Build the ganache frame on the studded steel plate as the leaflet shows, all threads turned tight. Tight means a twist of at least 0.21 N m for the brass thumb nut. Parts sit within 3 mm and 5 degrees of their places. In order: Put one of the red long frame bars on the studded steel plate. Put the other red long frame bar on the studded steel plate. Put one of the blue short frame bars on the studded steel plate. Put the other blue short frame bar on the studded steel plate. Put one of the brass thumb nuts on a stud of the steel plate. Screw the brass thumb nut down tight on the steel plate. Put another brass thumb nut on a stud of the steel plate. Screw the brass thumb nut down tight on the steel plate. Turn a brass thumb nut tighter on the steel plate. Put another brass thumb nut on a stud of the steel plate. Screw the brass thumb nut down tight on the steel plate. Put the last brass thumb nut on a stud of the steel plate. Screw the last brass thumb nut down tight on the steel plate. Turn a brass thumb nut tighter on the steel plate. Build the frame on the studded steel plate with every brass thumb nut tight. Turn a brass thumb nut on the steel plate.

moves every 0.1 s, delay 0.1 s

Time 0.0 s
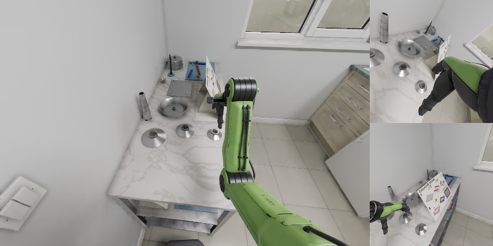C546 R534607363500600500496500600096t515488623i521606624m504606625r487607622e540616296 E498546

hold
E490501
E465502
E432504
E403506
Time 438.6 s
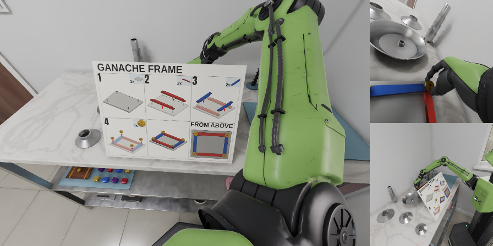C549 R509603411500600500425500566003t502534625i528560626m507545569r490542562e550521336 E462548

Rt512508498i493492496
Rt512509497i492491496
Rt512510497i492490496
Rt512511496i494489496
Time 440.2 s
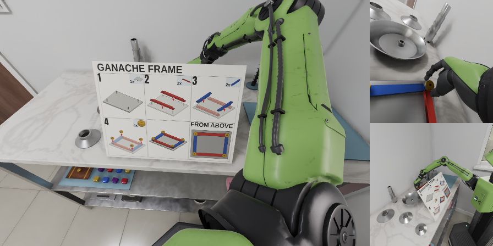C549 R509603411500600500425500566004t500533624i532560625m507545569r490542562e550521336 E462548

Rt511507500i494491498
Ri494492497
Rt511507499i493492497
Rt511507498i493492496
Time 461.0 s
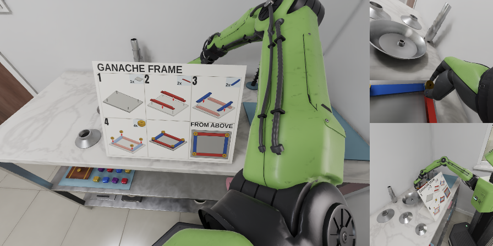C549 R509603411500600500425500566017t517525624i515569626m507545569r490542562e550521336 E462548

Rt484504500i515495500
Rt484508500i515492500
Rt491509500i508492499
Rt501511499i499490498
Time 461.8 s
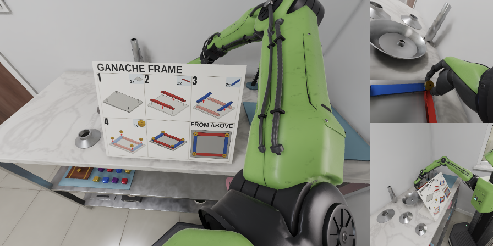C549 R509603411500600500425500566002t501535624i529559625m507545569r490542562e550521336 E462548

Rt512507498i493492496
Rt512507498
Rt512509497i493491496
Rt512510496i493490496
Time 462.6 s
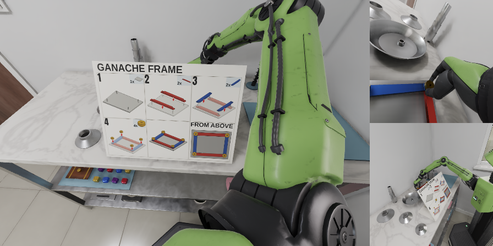C549 R509604411500600500425500566011t515529624i515566625m507545569r490542562e550521336 E462548

Rt501495500i499504500
Rt498495500i500504500
Rt492497500i506501500
Rt485502500i513497500
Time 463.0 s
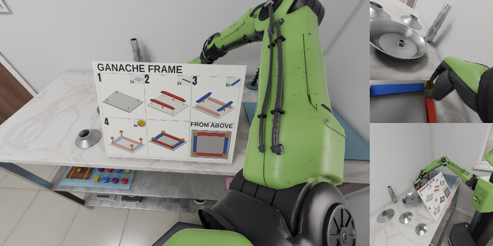C549 R509603411500600500425500566018t516525624i515570625m507545569r490542562e550521336 E462548

Rt483507500i516493500
Rt488509500i511492500
Rt498510500i503491499
Rt507512499i496489497
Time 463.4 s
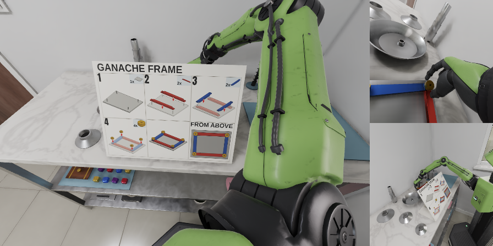C549 R509603411500600500425500566008t498531625i531563626m507545569r490542562e550521336 E462548

Rt510513498i493487496
Rt511507499i494491497
hold
Rt512506499i494492497
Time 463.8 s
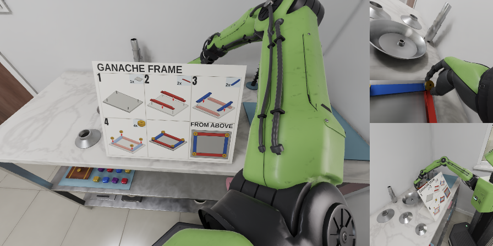C549 R509604411500600500425500566003t502535624i529560625m507545569r490542562e550521336 E462548

Ri493492496
Rt512508497i492491496
Rt513509497i493490496
Rt512511496i494489496
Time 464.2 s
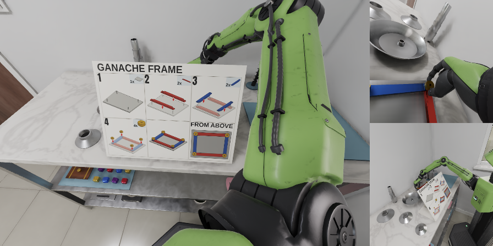C549 R509603411500600500425500566009t507531625i523564625m507545569r490542562e550521336 E462548

Rt511512496i496488496
hold
Rt503498500i497501500
Rt502495500i498504500
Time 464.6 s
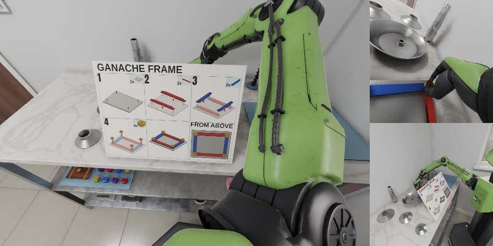C549 R509604411500600500425500566012t516529624i516566625m507545569r490542562e550521336 E462548

Rt501495500
Rt496496500i504502500
Rt488501500i510499500
Rt483505500i515495500
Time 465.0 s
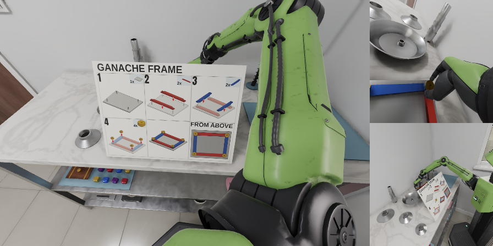C549 R509603411500600500425500566018t515524625i517570625m507545569r490542562e550521336 E462548

Rt485508500i514493500
Rt494509499i507491499
Rt503512499i498489498
Rt509513499i493487497
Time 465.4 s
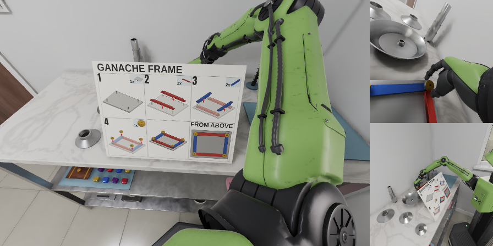C549 R509603411500600500425500566006t499532624i532561625m507545569r490542562e550521336 E462548

Rt511508500
Ri494491497
Rt511507499i494492497
Rt511507498i493492496
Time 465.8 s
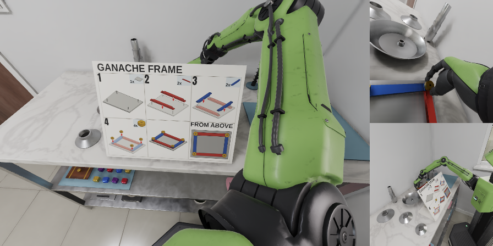C549 R509603411500600500425500566004t502534625i529560626m507545569r490542562e550521336 E462548

Rt512508497i493491496
Rt513509497i493491496
Rt512510496i493490496
Rt511512496i494488496
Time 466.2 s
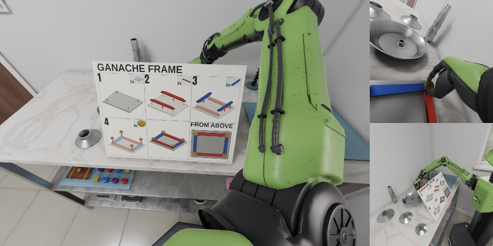C549 R509603411500600500425500566010t509530625i522564626m507545569r490542562e550521336 E462548

Rt509513496
Rt504499500i498500500
Rt502497500i499502500
Rt501495500i499504500
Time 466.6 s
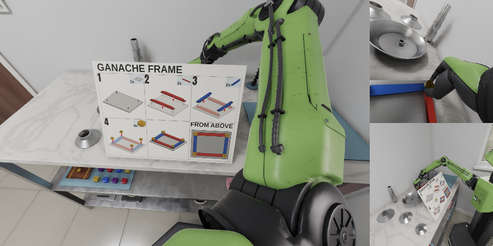C549 R509603411500600500425500566013t516528625i515567626m507545569r490542562e550521336 E462548

Rt498496500i501503500
Rt491498500i508501500
Rt484503500i514496500
Rt483507500i516493500
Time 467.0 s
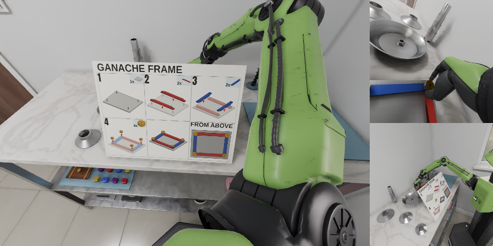C549 R509603411500600500425500566018t512524625i519570626m507545569r490542562e550521336 E462548

Rt490509499i510492499
Rt500511499i501490498
Rt508513499i494488497
Rt510512499i493487497
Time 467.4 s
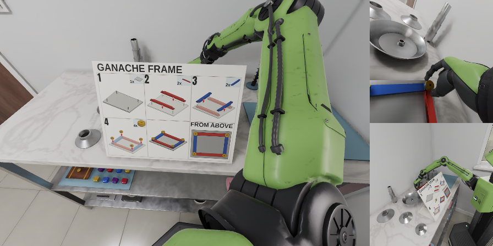C549 R509603411500600500425500566003t500534624i531560625m507545569r490542562e550521336 E462548

Rt510507500i494491498
Rt511507499
R500501500t512507498i494492496
Rt512508498i493492496
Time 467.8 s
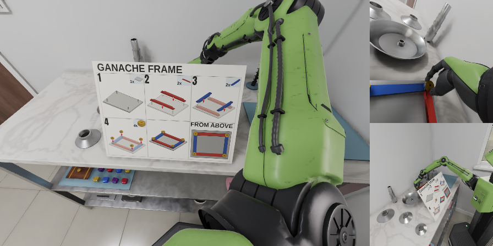C549 R509603411500600500425500566004t503533625i528560626m507545569r490542562e550521336 E462548

Rt512508497i492491495
Rt513509497i493490496
Rt512511496i494489496
Rt511512496i496488496
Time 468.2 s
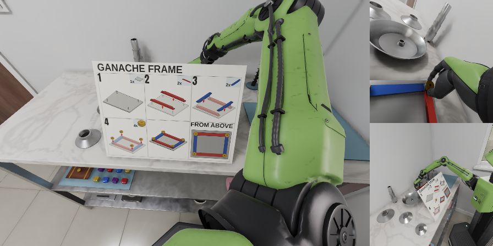C549 R509604411500600500425500566010t510530624i521565625m507545569r490542562e550521336 E462548

hold
Rt503498500i497501500
R499500499500500500500t502495500i498504500
Rt500495500
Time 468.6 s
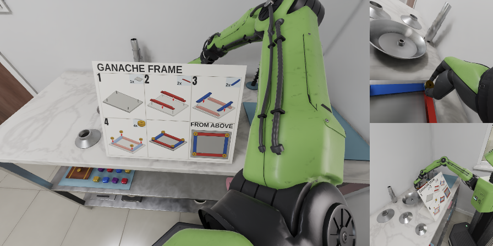C549 R509604411500600500425500566013t516528624i515567625m507545569r490542562e550521336 E462548

R500500500t494496500i505502500
Rt487501500i512498500
Rt483506500i516494500
Rt487509500i513492500
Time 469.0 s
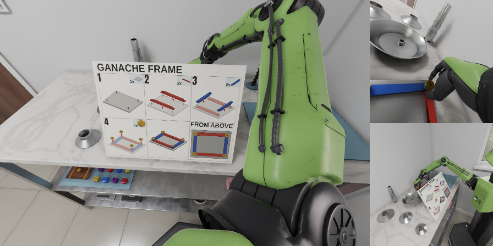C549 R509604411500600500425500566017t508525624i523569626m507545569r490542562e550521336 E462548

Rt496510500i505491499
Rt505512499i497489498
Rt510513499i493487497
Rt511508499i494491497
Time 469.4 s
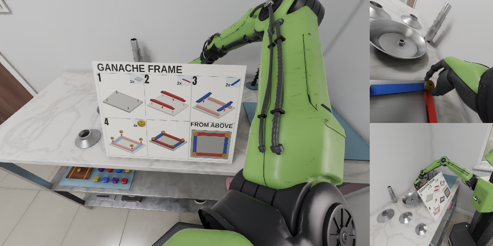C549 R509604411500600500425500566002t501535624i531559625m507545569r490542562e550521336 E462548

Ri494492497
Rt511507499i493492497
Rt512507498i493492496
Rt512508497i493491496
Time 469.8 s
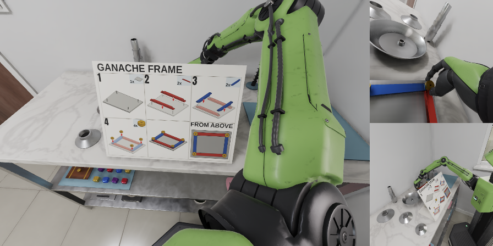C549 R509604411500600500425500566005t504533625i527561626m507545569r490542562e550521336 E462548

Rt512509497i493490496
Rt512511496i494489496
Rt511512496i495488496
Ri497487496
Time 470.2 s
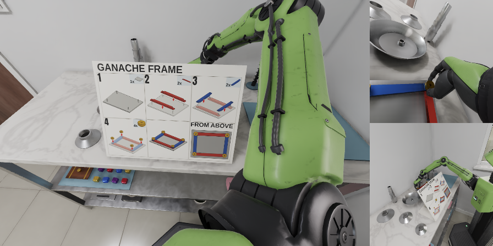C549 R509604410500600500425500566011t512529625i519565626m507545569r490542562e550521336 E462548

Rt504499500i497500500
Rt502496500i498503500
Rt501495500i499504500
Rt497496500i502503500
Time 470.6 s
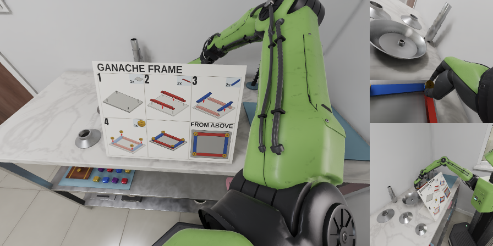C549 R509604411500600500425500566015t517527624i515568626m507545569r490542562e550521336 E462548

Rt489499500i509500500
Rt484504500i515495500
Rt484508500i515492500
Rt492509500i508491499
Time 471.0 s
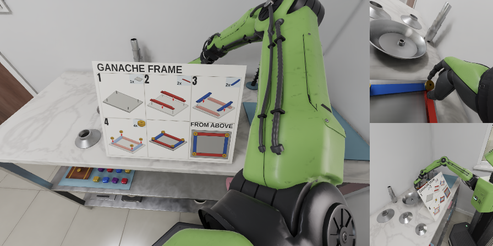C549 R509604411500600500425500566015t504526625i527567626m507545569r490542562e550521336 E462548

Rt501511499i499490498
Rt509513499i494488497
Rt510512498i493488496
Rt510507499i494491497
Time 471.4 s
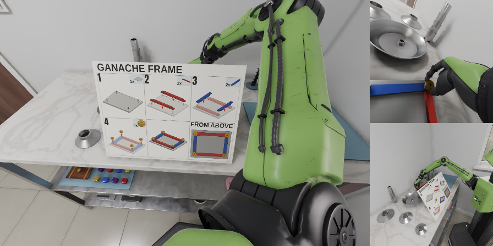C549 R509604411500600500425500566002t501535624i530559625m507545569r490542562e550521336 E462548

Rt511506499
Rt512506499i493492497
Rt512508498i493492496
Rt513509497i493491496
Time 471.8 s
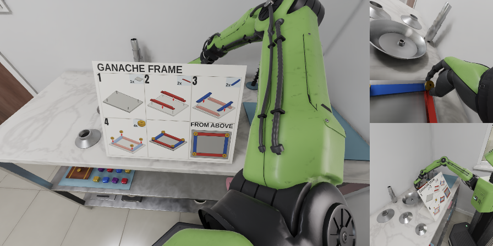C549 R509604411500600500425500566006t504532625i526562626m507545569r490542562e550521336 E462548

Rt512510497i493490496
Rt512511496i494488496
Rt510512496
Rt508513496i498487496
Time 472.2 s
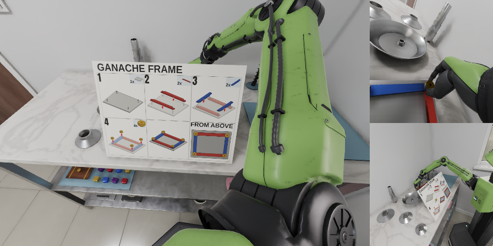C549 R509604411500600500425500566011t513529625i517566626m507545569r490542562e550521336 E462548

Rt503497500i498502500
Rt501494500i498504500
Rt499495500i501504500
Rt492497500i507501500
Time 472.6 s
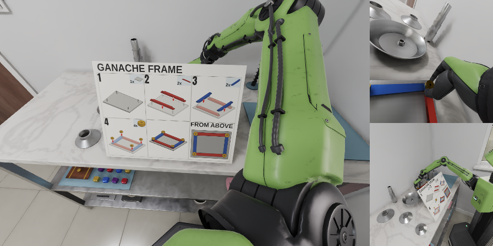C549 R509604411500600500425500566016t517526624i514569626m507545569r490542562e550521336 E462548

Rt485502500i513497500
Rt483507500i516493500
Rt488509500i511492500
Rt498510500i503491499
